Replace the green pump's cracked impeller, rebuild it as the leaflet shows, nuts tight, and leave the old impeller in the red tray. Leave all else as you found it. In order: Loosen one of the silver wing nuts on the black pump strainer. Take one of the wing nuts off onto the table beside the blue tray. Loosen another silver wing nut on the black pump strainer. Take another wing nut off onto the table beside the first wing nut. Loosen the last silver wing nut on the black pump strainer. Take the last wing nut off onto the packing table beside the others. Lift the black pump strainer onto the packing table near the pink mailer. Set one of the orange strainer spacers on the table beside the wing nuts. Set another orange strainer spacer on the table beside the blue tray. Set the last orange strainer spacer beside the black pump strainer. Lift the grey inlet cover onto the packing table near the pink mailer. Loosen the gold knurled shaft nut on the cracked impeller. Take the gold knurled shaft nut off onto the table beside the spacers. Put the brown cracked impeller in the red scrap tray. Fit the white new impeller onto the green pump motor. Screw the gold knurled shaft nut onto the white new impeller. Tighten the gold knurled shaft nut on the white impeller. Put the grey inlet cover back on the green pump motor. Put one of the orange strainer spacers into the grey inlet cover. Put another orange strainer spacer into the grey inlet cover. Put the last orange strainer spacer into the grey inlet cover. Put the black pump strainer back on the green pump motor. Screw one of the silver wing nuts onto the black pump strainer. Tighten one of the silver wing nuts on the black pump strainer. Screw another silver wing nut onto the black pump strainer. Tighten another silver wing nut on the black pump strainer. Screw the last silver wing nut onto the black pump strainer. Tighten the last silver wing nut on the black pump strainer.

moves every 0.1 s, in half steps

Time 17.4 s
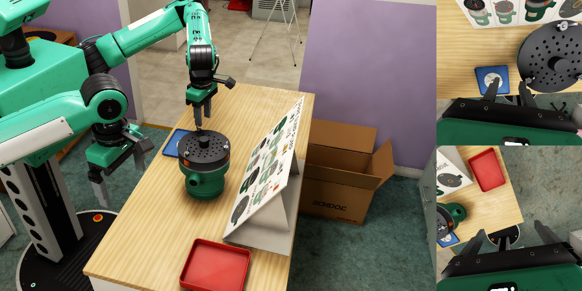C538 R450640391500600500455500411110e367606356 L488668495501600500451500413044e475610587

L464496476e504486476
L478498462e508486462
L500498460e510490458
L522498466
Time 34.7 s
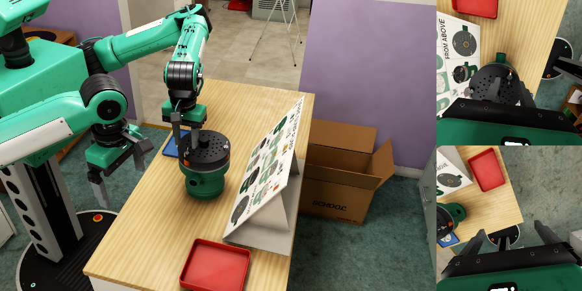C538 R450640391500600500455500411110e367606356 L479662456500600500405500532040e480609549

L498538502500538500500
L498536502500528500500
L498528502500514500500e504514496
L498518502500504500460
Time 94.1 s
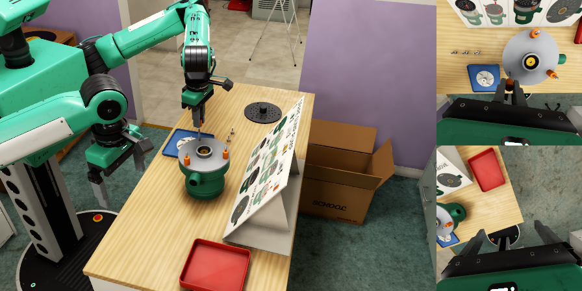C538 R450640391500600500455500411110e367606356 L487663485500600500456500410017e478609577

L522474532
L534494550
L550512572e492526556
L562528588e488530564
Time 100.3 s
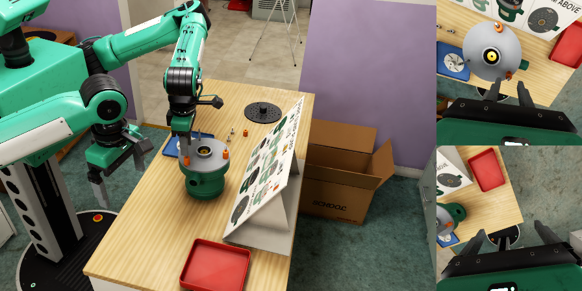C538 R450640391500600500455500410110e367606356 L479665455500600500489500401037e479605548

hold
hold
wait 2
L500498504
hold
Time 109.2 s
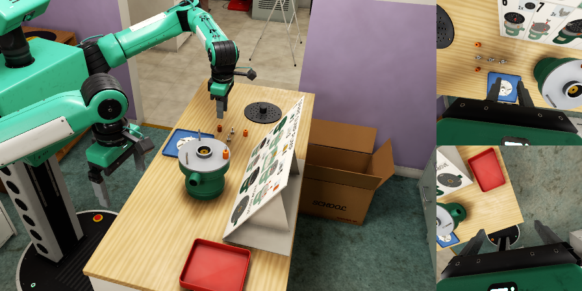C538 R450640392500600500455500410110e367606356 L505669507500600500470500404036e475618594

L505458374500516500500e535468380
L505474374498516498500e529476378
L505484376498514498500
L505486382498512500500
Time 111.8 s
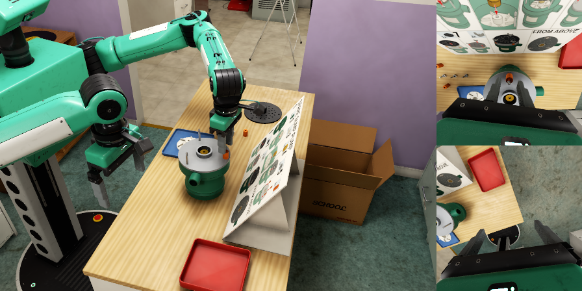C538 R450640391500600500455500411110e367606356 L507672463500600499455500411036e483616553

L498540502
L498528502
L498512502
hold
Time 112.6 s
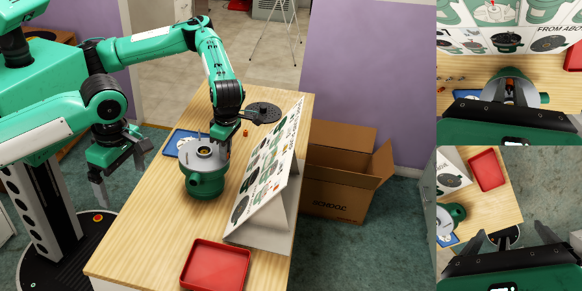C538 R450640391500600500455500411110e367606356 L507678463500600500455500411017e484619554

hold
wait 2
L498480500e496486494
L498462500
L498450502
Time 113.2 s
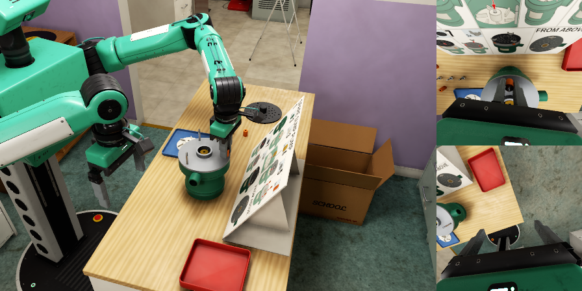C538 R450640391500600500455500410110e367606356 L507675463500600499455500411017e484617553

L498452502
L500452502
L500454502
L500454510
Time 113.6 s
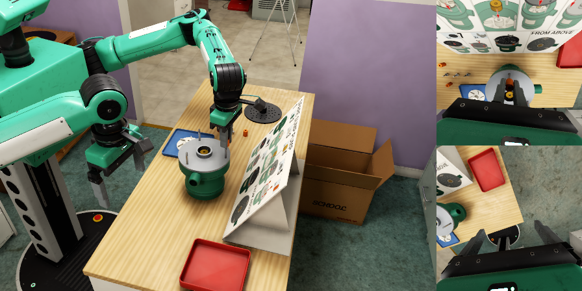C538 R450640391500600500455500411110e367606356 L507665463500600499455500410017e482613553

L500454522
L502470546e494488534
L506492572e496498558
L511510600e496514584
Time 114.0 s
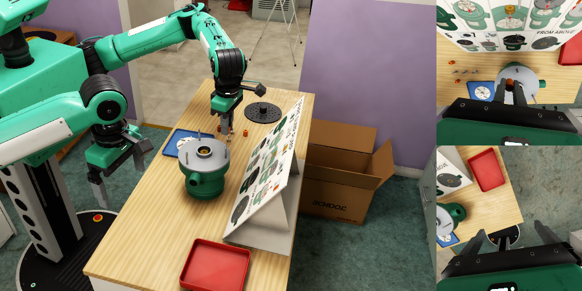C538 R450640391500600500455500410110e367606356 L508659472501600499455500411017e481611561

L513518618e493522600
L515528628e485526608
L513534628e481530604
L513548622e477538598
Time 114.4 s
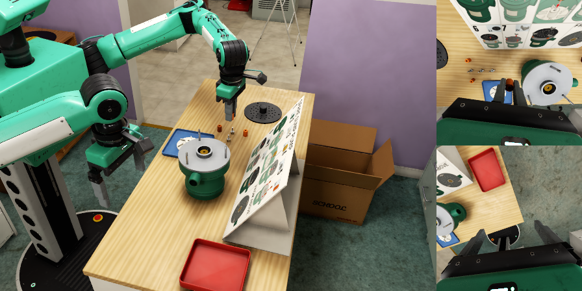C538 R450640391500600500455500411110e367606356 L512665497500600499455499411017e478616584

L513558614e474542590
L511572610e472544582
L511576606
L509580604
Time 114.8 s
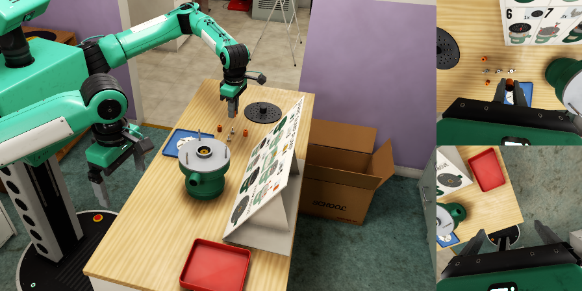C538 R450640391500600500455500411110e367606356 L515680520500600499455499411017e472625603

L511580604
L511580602
L509582600
L508582594e466528544
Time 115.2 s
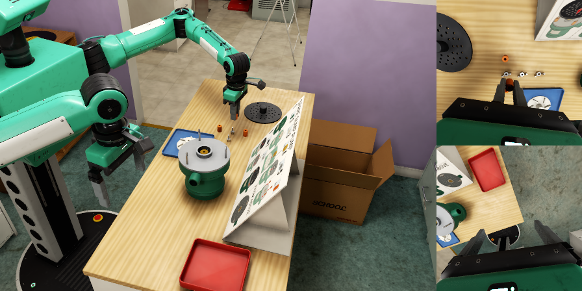C538 R450640392500600500455500411110e367606356 L518697542500600499455499411017e464635618

L508578582
L504570556500500500500
L500558530
L500540512
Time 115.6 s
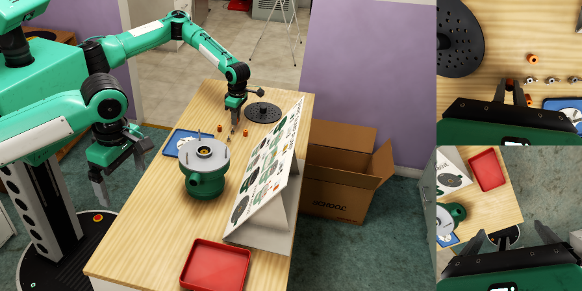C538 R450640392500600500455500411110e367606356 L519712554500600499455499411017e459639623

L498524504
L496510500
L496506500
hold
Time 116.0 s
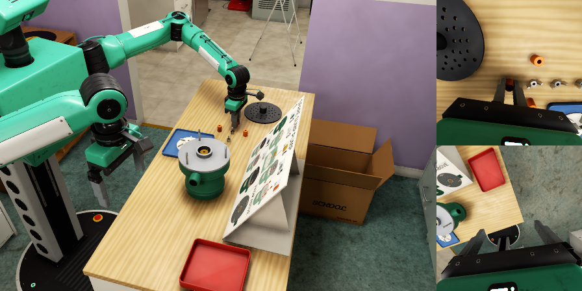C538 R450640391500600500455500411110e367606356 L519715555500600499455499410017e459640623

hold
L500498500500500500500
hold
hold
hold
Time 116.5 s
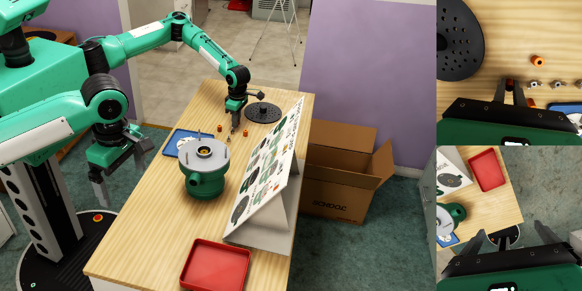C538 R450640392500600500455500410110e367606356 L520715555500600499455499411017e459640623

hold
hold
hold
hold
hold
L498498500500500500520
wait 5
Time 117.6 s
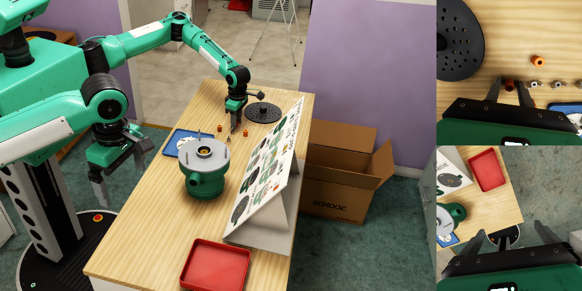C538 R450640392500600500455500411110e367606356 L520715555500600499455499410037e459640623

hold
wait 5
L496496496
hold
hold
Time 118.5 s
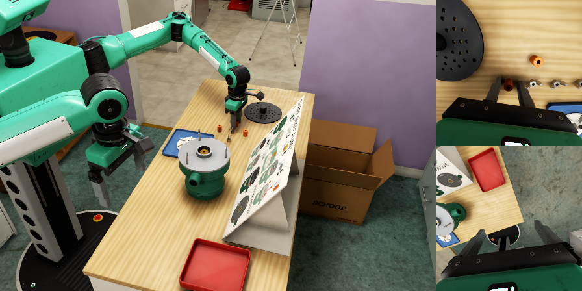C538 R450640392500600500455500411110e367606356 L519715554500600499455499410037e459640623

hold
L496482500
L494462496
L492436484
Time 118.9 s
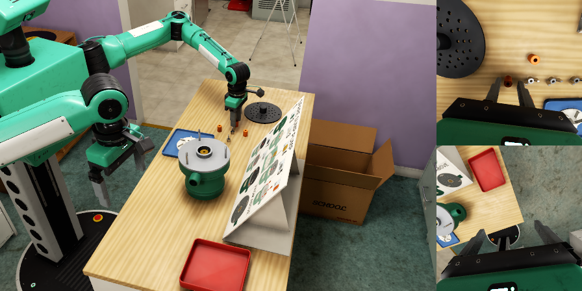C538 R450640392500600500455500411110e367606356 L519710554500600499455499410037e459639624

L488416466
L480412440
L472418418502500500534e536466456
L468422406e540460448
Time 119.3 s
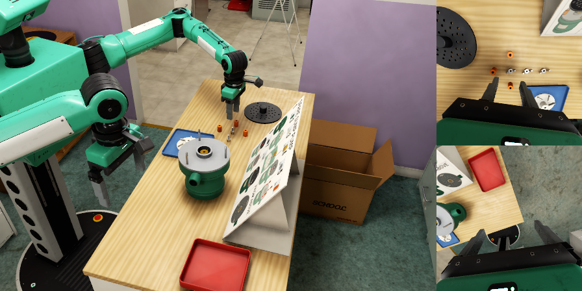C538 R450640392500600500455500411110e367606356 L515693541500600500455500411058e462635619

L467420402e540458444
L467420402e540458438
L465424402e540458432
L465426398e538456426
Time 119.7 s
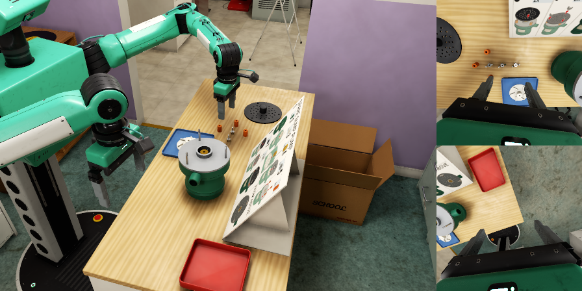C538 R450640391500600500455500410110e367606356 L508677521500600500455500411071e470626607

L465430396e536456420
L463438392e534458414
L461452388e532460406
L461464382e529464400
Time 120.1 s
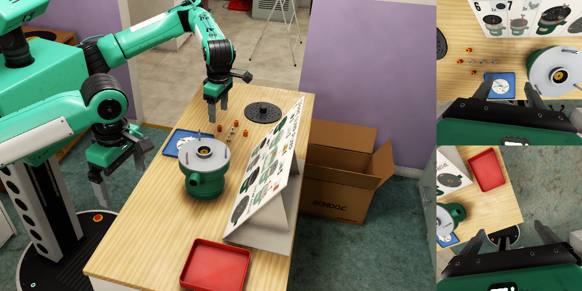C538 R450640391500600500455500411110e367606356 L501665498500600500455500411071e476616590

L461474382e527472394
L461484384e521478394
L463488394498500500500e515484402
L470492414e510490418
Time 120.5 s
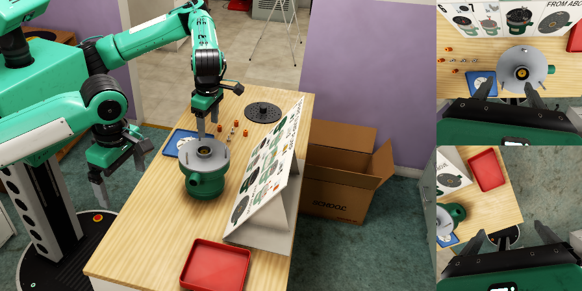C538 R450640391500600500455500411110e367606356 L493662474500600500455500411071e480611569

L476500438e506494438
L486512466
L494518484
L498514496
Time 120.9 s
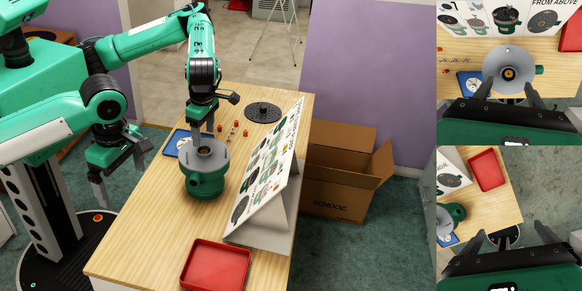C538 R450640391500600500455500410110e367606356 L491665467500600500455500410071e481610560

hold
hold
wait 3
L500500504
hold
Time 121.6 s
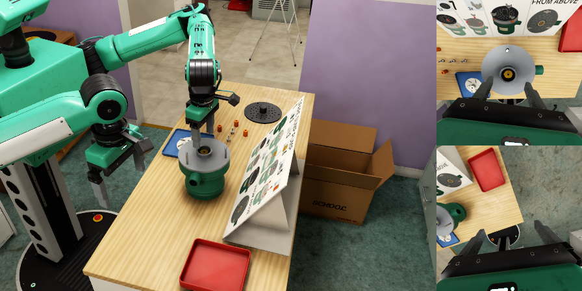C538 R450640391500600500455500411110e367606356 L491665467500600499455499411071e481611560

hold
hold
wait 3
L498516504
L498536504
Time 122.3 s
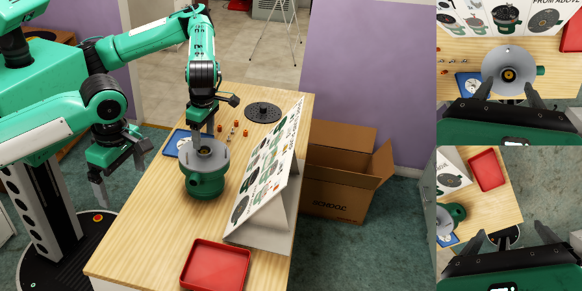C538 R450640391500600500455500411110e367606356 L491668468500600500455500411071e482612560

L500552504
L500554502
L498546504
L496530502
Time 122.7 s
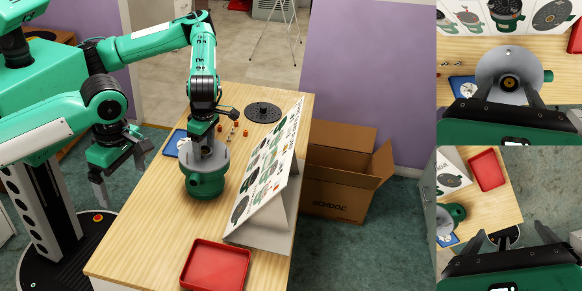C538 R450640391500600500455500411110e367606356 L491678468500600500455500410071e483617560

L498514502
L498504502
hold
L498500502500500500460
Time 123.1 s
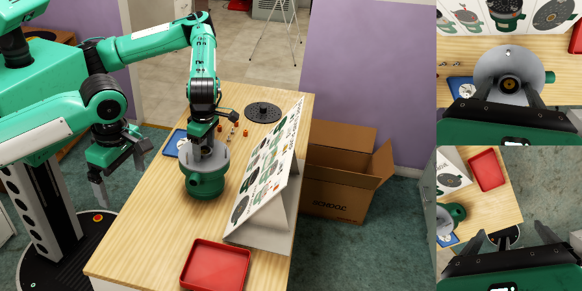C538 R450640391500600500455500411110e367606356 L491679468500600499455499410071e484618561

L498500502502500500460
L498500502502500500460
L500500502500500500460
L500500502500500500490
L500500502500500500490
L498500502500500498490
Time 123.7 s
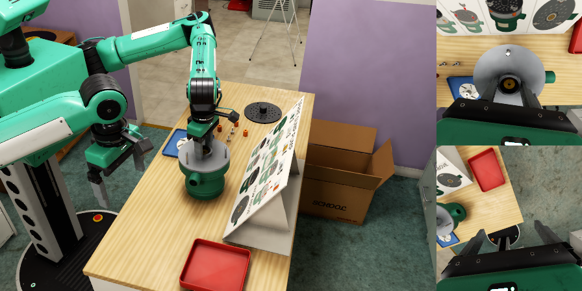C538 R450640391500600500455500411110e367606356 L491679468500600500455500411049e484618560

Le500496494
hold
hold
hold
L498490502
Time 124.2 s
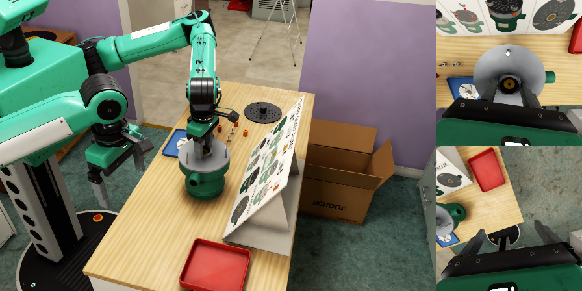C538 R450640391500600500455500411110e367606356 L491679468500600500455500411049e484617560

L498480502
L498470502
L498460502
L498468502
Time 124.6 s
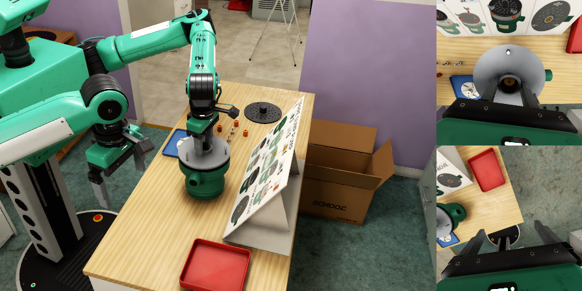C538 R450640391500600500455500411110e367606356 L491675468501600500455500411049e483616561

L500470500
L500470500
L498472502
L498472502e496488496
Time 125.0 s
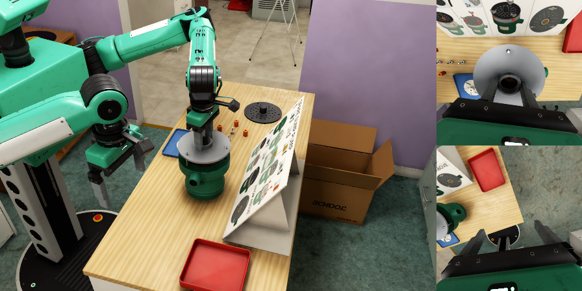C538 R450640391500600500455500411110e367606356 L491670468500600500455500411049e482614561

L498470502e496486494
L496472502e496488494
L498470502e496490494
L500464508e496488500
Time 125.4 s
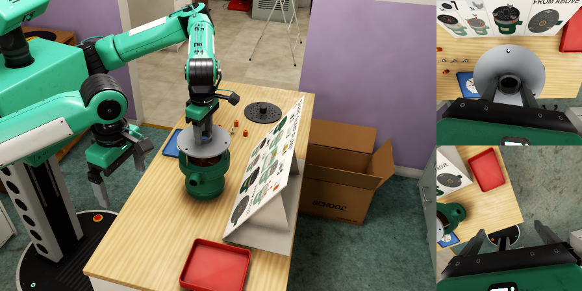C538 R450640391500600500455500411110e367606356 L491664468500600500455500411049e481611561

L500458518e494486510
L498470542e494492532
L498486566e492502558
L501498596
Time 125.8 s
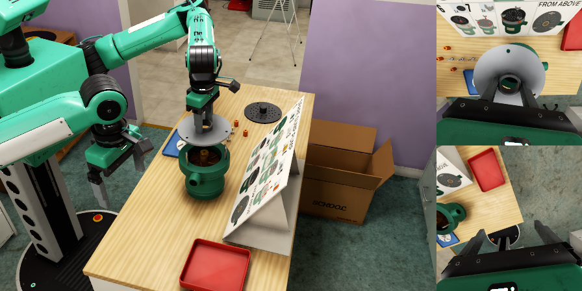C538 R450640391500600500455500411110e367606356 L491659476501600500455500411049e480609568

L501506618
L501510632
L499514634e467534618
L499520632e459536614
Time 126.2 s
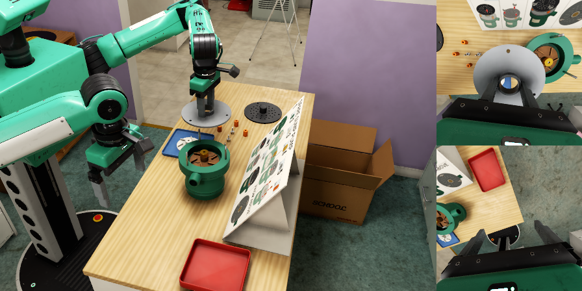C538 R450640391500600500455500411110e367606356 L492662501501600499455499411049e475615593

L501530630502500502500e453542610
L501544626e451552600
L501556620e445554596
L499566614
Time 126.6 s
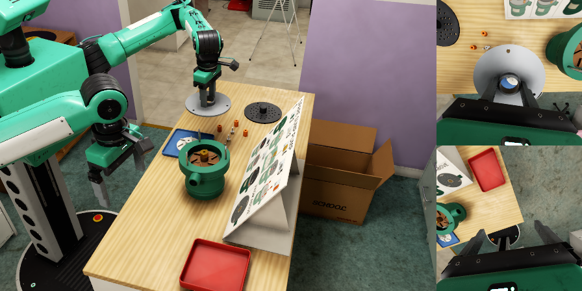C538 R450640391500600500455500411110e367606356 L493671527500600499455500411049e464625615

L499574610
L499578608
L499578606
L499578606
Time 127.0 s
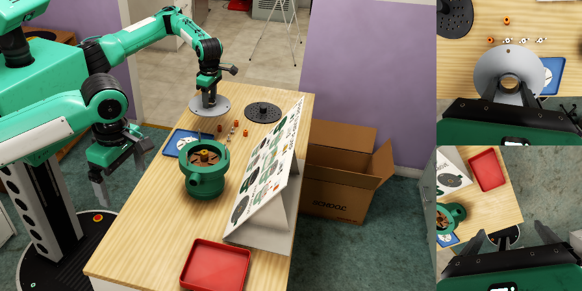C538 R450640392500600500455500411110e367606356 L493688550500600500455500411049e449638632

L499578604
L499578598
L498576586
L498568558
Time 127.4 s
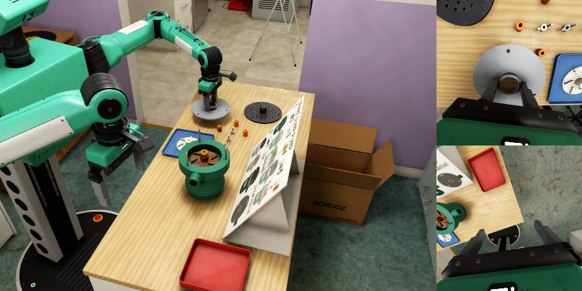C538 R450640392500600500455500411110e367606356 L494705571500600500455500411049e434646642

L498556530
L498538512
L498522504
hold
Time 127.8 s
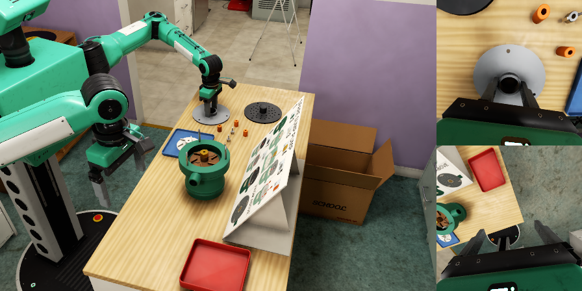C538 R450640391500600500455500411110e367606356 L494714575500600500455500411049e432647643

hold
hold
L498496500500500500500
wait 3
L498498498500500500522
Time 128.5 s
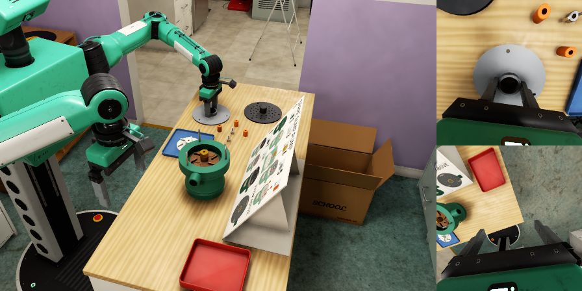C538 R450640392500600500455500411110e367606356 L494714575500600500455500411049e432647643

hold
hold
hold
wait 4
L496498498
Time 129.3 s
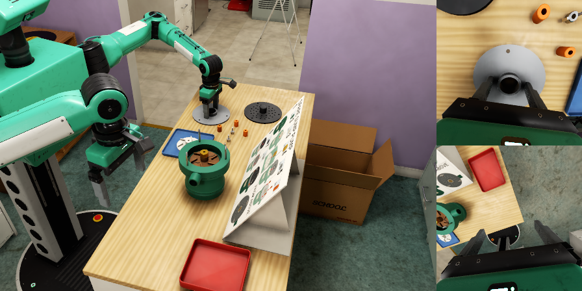C538 R450640392500600500455500411110e367606356 L494714575500600499455500411071e432647643

hold
L496498498
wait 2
L498478496
L496454490500502500500
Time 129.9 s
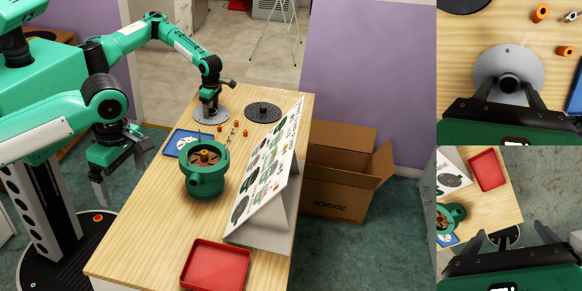C538 R450640392500600500455500411110e367606356 L494713575500600499455500411071e432647643

L496430468500516500500
L496420444500536500472
L498418416502566500500
L497428396502590500500
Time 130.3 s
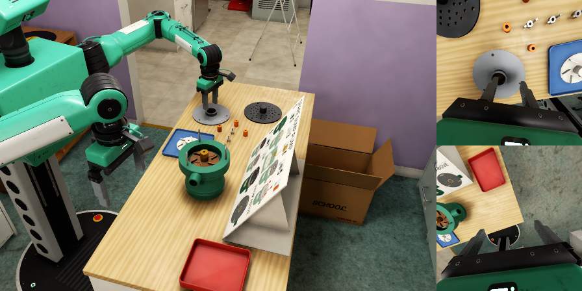C538 R450640392500600500455500411110e367606356 L493698564500600500434500425042e439644639

L497434390500604500500
L495440398500608500500e576456440
L496442408500608500500
L496444412500608500500
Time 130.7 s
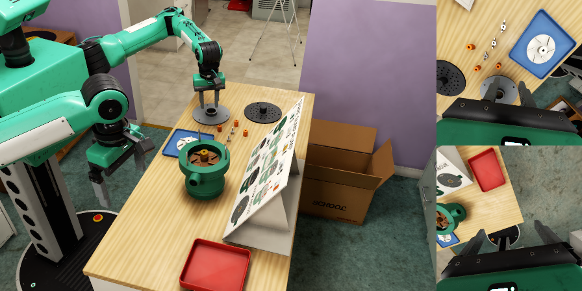C538 R450640391500600500455500410110e367606356 L493685543501600500400501492043e455636627

L496448414500610502500
L496450414500612502500
L496452416500610500500e552466430
L496454418498610500500e546466430
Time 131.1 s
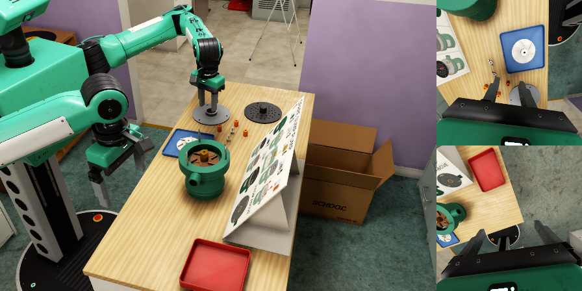C538 R450640391500600500455500411110e367606356 L492675525500600500425500566043e466629613

L498456416498610500500e546472424
L496462412500610500500e546476420
L496470408500610500500e544478414
L495476402500610500500e542484408
